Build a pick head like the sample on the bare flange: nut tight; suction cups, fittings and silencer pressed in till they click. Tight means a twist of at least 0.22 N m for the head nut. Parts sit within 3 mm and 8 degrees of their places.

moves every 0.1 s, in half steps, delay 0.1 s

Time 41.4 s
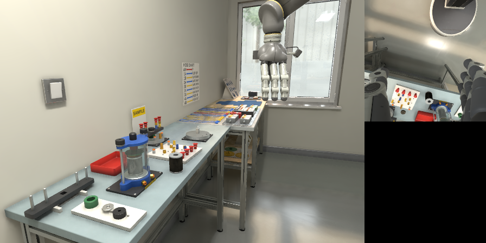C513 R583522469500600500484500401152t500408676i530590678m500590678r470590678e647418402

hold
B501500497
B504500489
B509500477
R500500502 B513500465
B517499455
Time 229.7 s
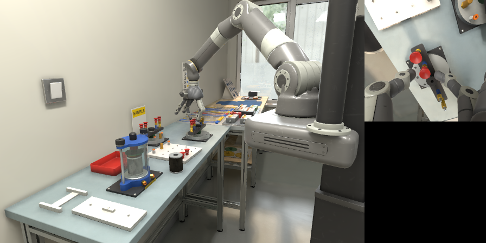C513 R516565574499600501435499576039t500468676i530624658m500530678r470624657e569449505

R490466444i500501499
R484486409500500500500
R480504385
R478518377500500500500
R480530377e497468456
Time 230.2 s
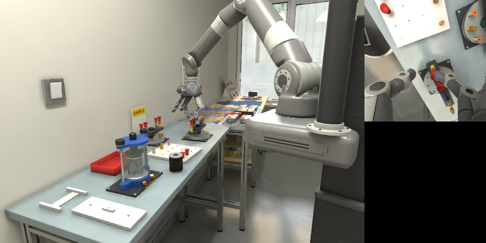C513 R512560552499600502435498576039t500468676i530625657m500530678r470625657e570437493

R480540377
R479546379500500502500
R479550381
R482550394
R485550414
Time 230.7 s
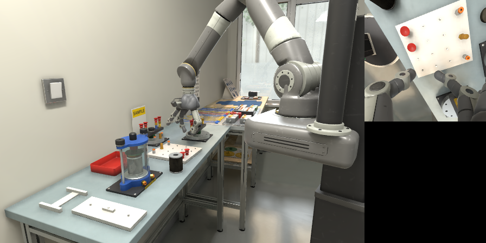C513 R507571522498600502436497576039t500468676i530625657m500530678r470625657e566431482

R489546437
R495536462
R498522483
R499508496
hold
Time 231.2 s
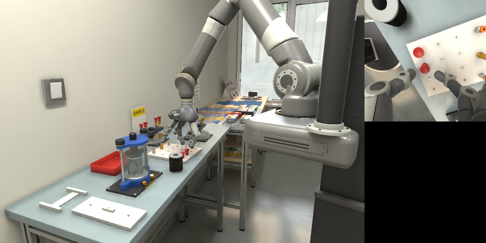C513 R505582507498600502435497576039t500468676i530625657m500530678r470625657e558432480

hold
R500512500t500502500m500498500
R500524500t500506499i500496503m500491498r500498502
R498532500t500502500i500499500m500497500r500499500
R500532500i500501499m500501500r500500499
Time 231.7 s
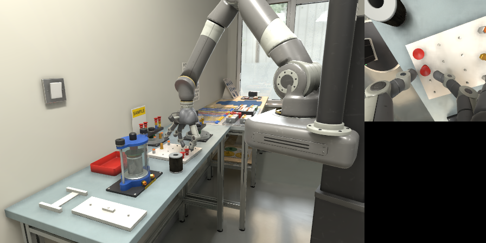C513 R505585507498600502435498576032t500470675i530622659m500525677r470624658e557434481

R500526500t500498500m500504501r500502498
R500518500r500503497
Rt500499500r500503497
Rr500505496
R500500500r500505496
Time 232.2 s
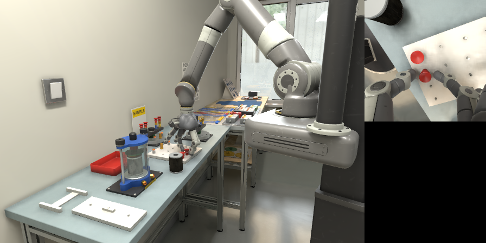C513 R505590506498600502435498576036t500469675i530625657m500528678r470619662e553437484

hold
Rt500503500m500497500
Rt500504500m500496500
Rm500496500
Rt500504500m500496500
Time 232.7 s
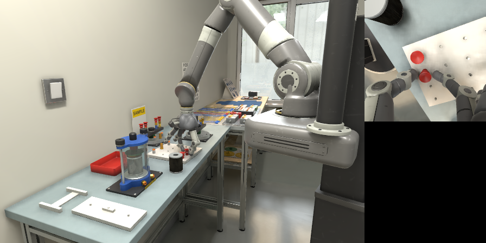C513 R505591506498600502435497576031t500472675i530625657m500526678r470624657e553437484

Rt500504500m500496500
Rt500504500m500496500
Rt500504500m500496500
Rt500504500m500496500
Rt500499500m500499500
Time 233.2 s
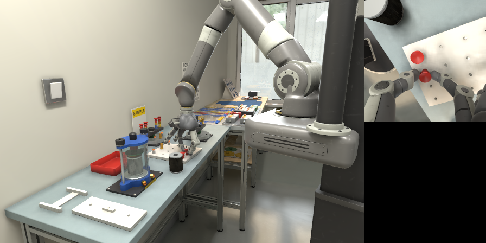C513 R505590506498600502435497576021t500477676i530625657m500521678r470625657e553437484

Rt500501499i500496504m500496498r500498502
R500498500i500493506r500495504
R500492500t500504499i500493506m500496499r500494505
R502480500i500495504r500495504
R501466502i500495504r500494505
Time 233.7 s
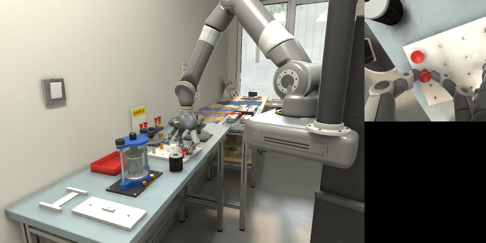C513 R505589506498600502435498576020t500477675i530618662m500520678r470619661e554437483

R503452511t500502500i500495503r500494504
R508436535m500495499
R515424564i500497502
R521428588i500498502r500498502
R526438602e542498521
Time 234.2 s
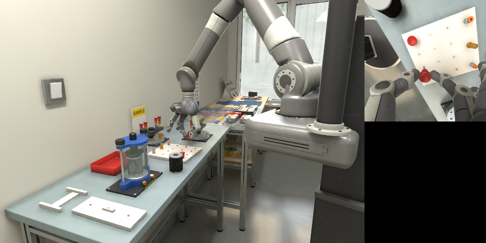C513 R507573516498600502435497576020t500477676i530613666m500520678r470613666e563430480

R525450610e536508530
R526458614t500503499i500499500m500496499r500500499e525514533
R528464617e519520538
R530468617r500501499
R529474619r500499501
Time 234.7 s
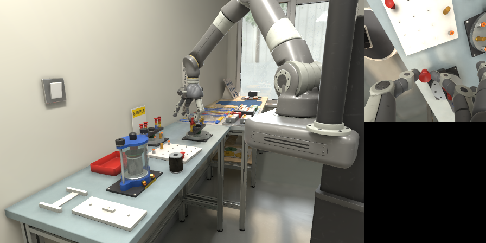C513 R514560547498600501435498576020t500477676i530610668m500520678r470611667e572433488

R527478619
R527484619
R529490621
R529502621
R526512614
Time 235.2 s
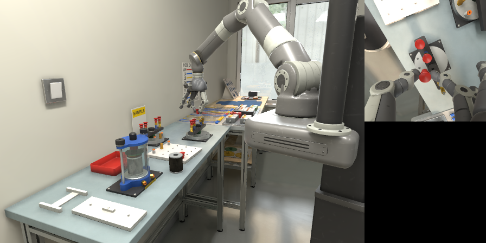C513 R522555580498600501435498576020t500477676i530611667m500520678r470610668e573445502

R523526595
R517536572
R510536542
R504530517
R499514504
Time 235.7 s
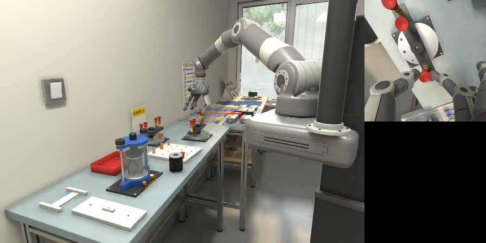C513 R527563600498600501435498576020t500477676i530611667m500520678r470610668e571463515

R498504500
hold
R500500500502500500500
R500498500
hold
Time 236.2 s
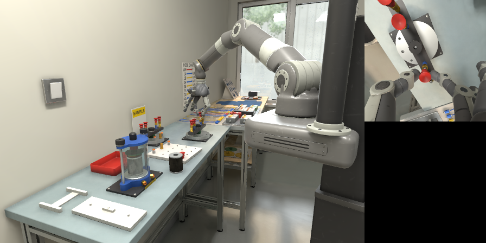C513 R527565600498600502435497576020t500477676i530611667m500520678r470610668e571464516

hold
hold
R500506500t500510497m500486494r500501499
R500514500501500502500t500520492i500499501m500471486r500499500
R500518500t500529486i500494504m500458475r500495503
R502518500t500529486i500492505m500457475r500492505
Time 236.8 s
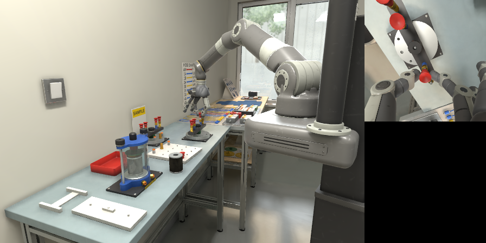C513 R527567601497600503435496576017t500479675i530610668m500519677r470610668e572464516

R500518500i500492505r500492505
R500520500i500492504r500492504
R500524500i500493503r500494503
R500526500i500494503r500494503e506512508
R500524502
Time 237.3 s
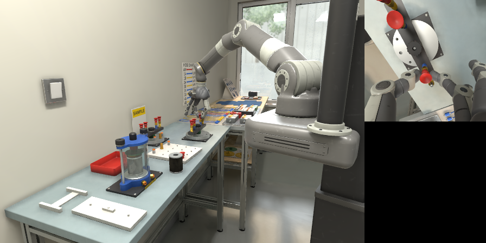C513 R527569600497600503435495576015t500480674i530598674m500519677r470599674e572465517

hold
R500510500
R500504500
R500500500
R500496500
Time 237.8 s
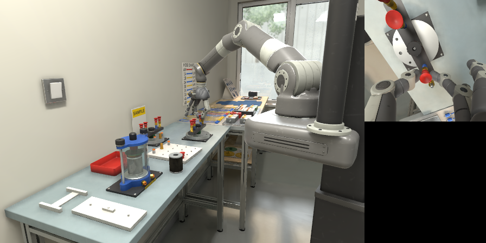C513 R527569600497600503435496576015t500480674i530596676m500519677r470596676e573465517

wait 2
Rt500521491i500499500m500466483r500499500
Rt500507498m500488496
Rt500499500i500501500m500501500r500501500
Rt500498500i500501500m500502500r500501500
Rt500497499m500502499
Rt500497499m500503499
Rt500491500i500514492m500509500r500514492
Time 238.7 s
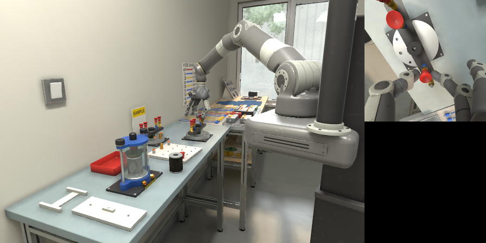C513 R527569600497600503435496576022t500477675i530596676m500522677r470596676e572465517

Rt500491501i500517490r500520488
R500500500t500494501i500516490m500505501r500520487
Rt500497501i500516489r500515489
R500496500i500512491r500510492
R500480500i500509493r500507494
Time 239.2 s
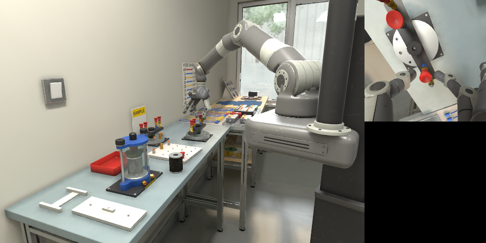C513 R527569600497600503435496576038t500468675i530619662m500530678r470619662e572465517

R499462498
R495454480i500504497
R490454458i500502498r500501499
R480464425
R473474396
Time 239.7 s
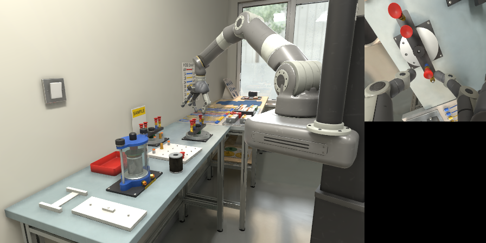C513 R525559594497600503435495576038t500468676i530624657m500530678r470624657e573457512

R468486382
R467494378
R468504376
R467508378e497456448
R467512378e494464453
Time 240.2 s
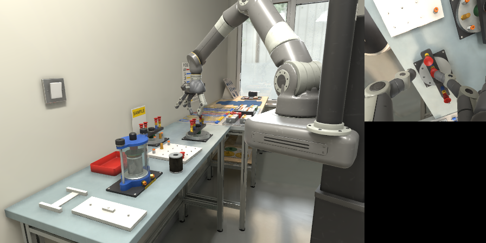C513 R517557561497600504436495576038t500468676i530624657m500530678r470624657e573438495

R467516378497500497500e487468453
R467522378
R467526380
R469530380
R470534383
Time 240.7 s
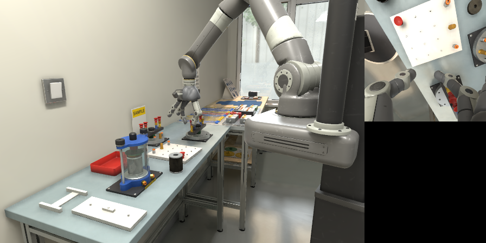C513 R508563528498600503436497576038t500468676i530624657m500530678r470624657e569429482

R469542387
R470548393
R478554410
R484554434
R491546463
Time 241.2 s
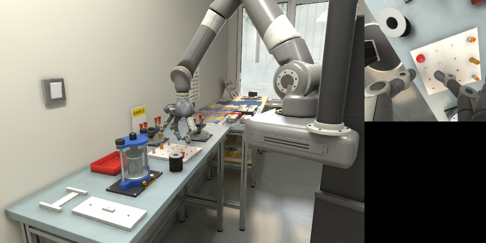C513 R501576500499600503436497576038t500468676i530624657m500530678r470624657e560429475

R496534484
R499516496
hold
hold
hold
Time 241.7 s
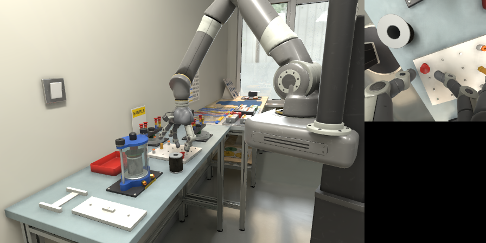C513 R500582496498600502436497576038t500468676i530624657m500530678r470624657e554432476

R500500500
R500506500t500501500m500497499r500500501
R500518500t500505499i500496503m500492498r500497503
R500528500t500502500i500499500m500497500r500500501
R500534500t500500501i500501499m500502501
R500530500t500499501
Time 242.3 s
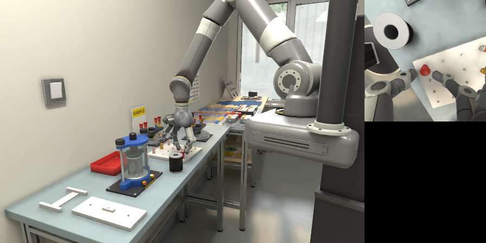C513 R500585496498600502435497576031t500470675i530622659m500525677r470623658e552434477

R500522500r500501499
R502512500500500500500
R502504500
hold
R500500500
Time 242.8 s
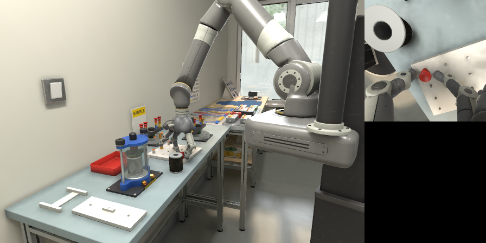C513 R500590496498600502435497576036t500469676i530625657m500528678r470624657e549436479

hold
Rt500506500m500495500
hold
Rt500506500m500495500
Rt500506500m500495500
Rt500506500m500495500
Rt500506500m500495500
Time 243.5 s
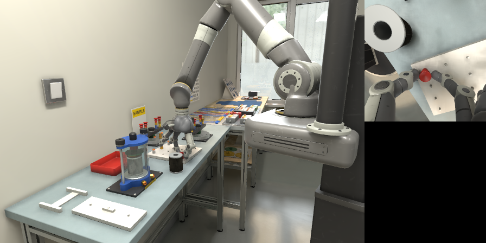C513 R500590496498600502435497576024t500476676i530625657m500523678r470625657e549436479

Rt500502499m500497499
Rt500502499i500495504m500495498r500495504
R500496500i500493506r500493506
R500488500t500504499i500493506m500493498r500492506
R501476502i500494505r500493505
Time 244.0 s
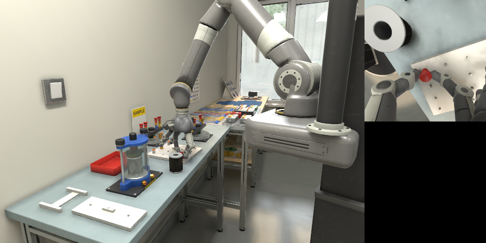C513 R500590496498600502435497576020t500478676i530621660m500521678r470621660e549436479

R503464505i500493505r500493505e530482497
R507452522e539480500
R514442551
R519438577i500498502m500495499r500498502
R525442595
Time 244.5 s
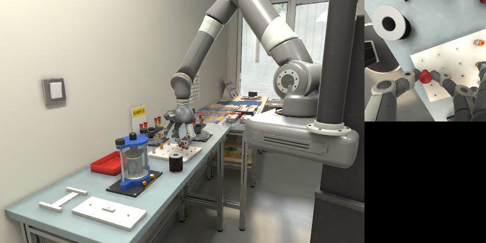C513 R501579502498600502435497576018t500478676i530612667m500520678r470612667e558431478

R529450603
R530454607i500500499m500495498
R530458609
R531460611i500500499
R531466611
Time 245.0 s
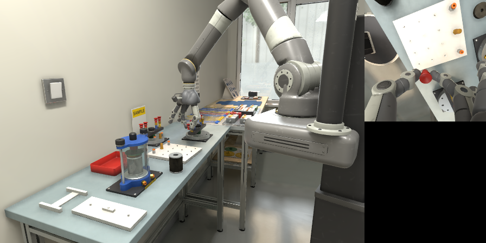C513 R509565530498600502435497576018t500479676i530611667m500520678r470611668e569430483

R531470613
R531472613
R533474614e517534548
R533478614
R532482616
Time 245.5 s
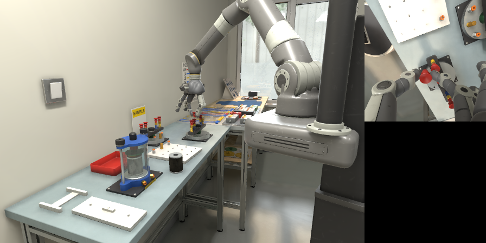C513 R518556561498600502435498576018t500479676i530611667m500520678r470611668e574437495

R532488616
R532494616
R533504614
R531514611
R527528598
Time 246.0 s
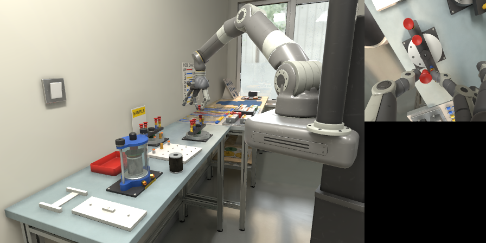C513 R526554593498600501435498576018t500479676i530611667m500520678r470611668e574454510

R518542573
R513544547
R505536522
R500522506
hold
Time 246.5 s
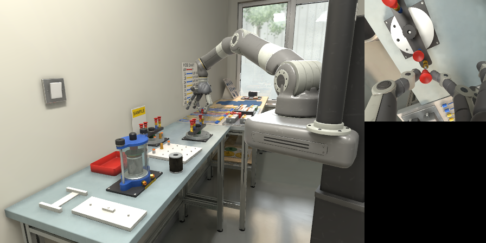C513 R532563610498600501435498576018t500479676i530611667m500520678r470611668e571473521

R500502500
hold
hold
R498506500502500500500t500507498m500490497r500500499
R499512498t500512496i500497502m500483494r500499501
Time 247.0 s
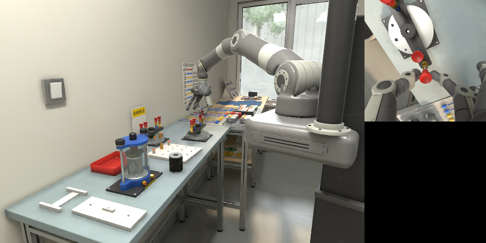C513 R531565610498600502435497576018t500479676i530611667m500520678r470611668e571474521

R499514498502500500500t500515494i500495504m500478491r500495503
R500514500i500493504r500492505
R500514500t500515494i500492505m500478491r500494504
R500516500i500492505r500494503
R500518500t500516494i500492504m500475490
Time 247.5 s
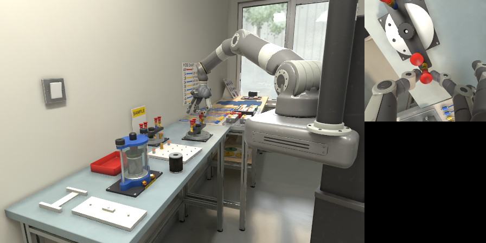C513 R531568610498600503435496576016t500481676i530603672m500519678r470604672e571474521

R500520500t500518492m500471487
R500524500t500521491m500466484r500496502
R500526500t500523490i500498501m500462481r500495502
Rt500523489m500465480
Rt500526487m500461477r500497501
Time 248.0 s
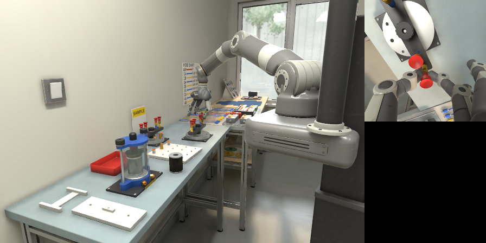C513 R531571610498600503435496576007t500484674i530596676m500514676r470598675e571475521

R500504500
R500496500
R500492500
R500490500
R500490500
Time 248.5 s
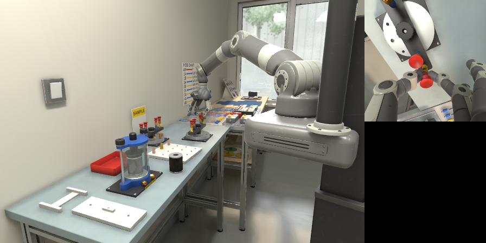C513 R531571610498600503435496576007t500484674i530595676m500514676r470595676e571475521

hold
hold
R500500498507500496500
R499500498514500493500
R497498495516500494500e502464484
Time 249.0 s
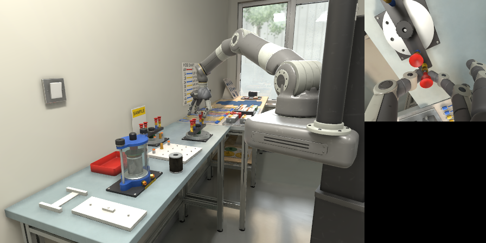C513 R531570610499600505435495576007t500484674i530595676m500514676r470595676e571473520

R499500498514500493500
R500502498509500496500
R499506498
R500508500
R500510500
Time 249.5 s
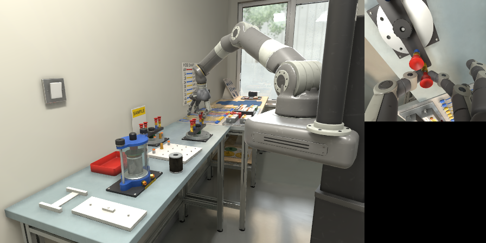C513 R531571610503599516435490576007t500484674i530595676m500514676r470595676e571467517

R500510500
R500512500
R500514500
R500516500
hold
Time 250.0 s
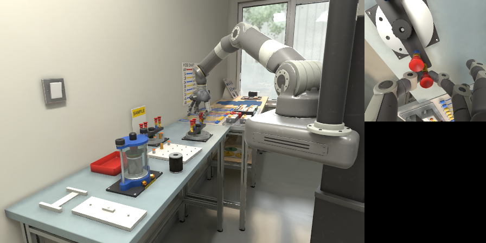C513 R531572610503599516435490576007t500485674i530595676m500514676r470595676e571467518

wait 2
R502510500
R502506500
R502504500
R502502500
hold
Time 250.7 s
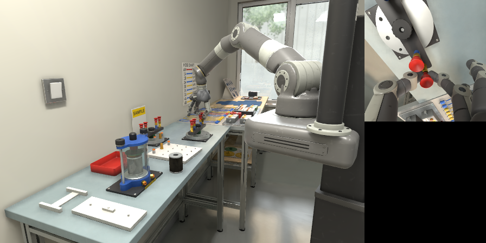C513 R531572610503599516435490575007t500485674i530595676m500514676r470595676e571467517

hold
Rt500513494m500479490
Rt500501500m500499500
Rt500499500m500501500
Rt500497500m500502500
R500504502t500496500m500503500
Rt500491500i500509496m500508500r500509496
Rt500487501i500519490m500510501r500517491
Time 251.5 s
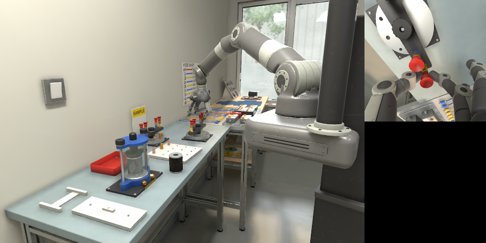C513 R531572610503599515435490576013t500481674i530595676m500518677r470595676e571467518

Rt500490501i500519489r500517490
Ri500514490r500516489
Ri500510492m500502501r500514489
R500498500i500510492r500511492
R500494500496500501500r500507495
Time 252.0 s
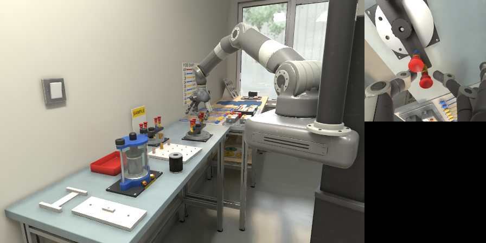C513 R531572610503599515435490576034t500470675i530617663m500527678r470617663e570467518

R501490502491500504500
R501488502488500505500i500501499
R501486502488500505500
R501484502489500503500r500501499
R501488502489502503500i500502498r500501499
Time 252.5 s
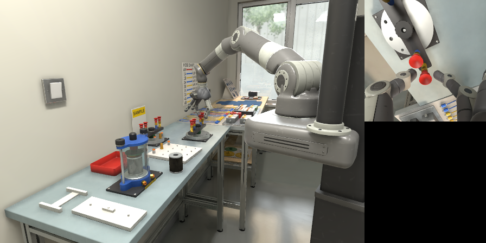C513 R531569610500600508435494576035t500470675i530623658m500528678r470624658e571471520

R500492502
R500496500496500501500
R500498498
hold
hold
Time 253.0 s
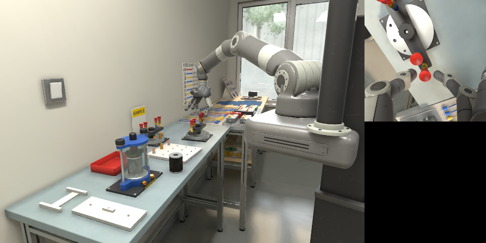C513 R531567610499600502436498576035t500470675i530623659m500528678r470623658e571475521

hold
Rt500504501i500502498m500494500
R502500500
Rm500494500
Rt500505500m500494500
R500500500t500506500m500494500
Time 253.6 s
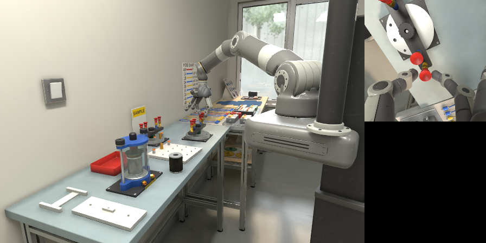C513 R531568610499600502436498577027t500473676i530622659m500523678r470623658e571475521

Rt500506500m500494500
Rt500501499m500498499
Rt500503499i500501499m500494498r500499500
Ri500499501m500494497r500497502
Rt500504499i500497502m500493498r500496503
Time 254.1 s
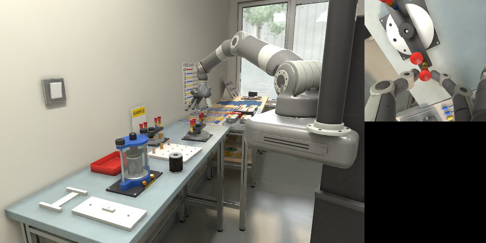C513 R531568611499600502436498577020t500476676i530621660m500520679r470621660e571475521

Ri500497502m500494498r500499501
hold
Ri500494504r500502498
Ri500493505
hold
